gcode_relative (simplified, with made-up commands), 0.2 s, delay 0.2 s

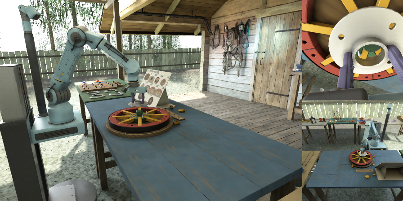R 466 -268 135, 0 0 -100, 72 -69 0, 50. Base. Camera 94 -1268 413, 42 87 -25, 90 -44 -3

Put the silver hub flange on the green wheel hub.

G91 G1 X-0.7 Y-1.4 Z-9.8 A0.3 B0.1 C-0.1 S39.7
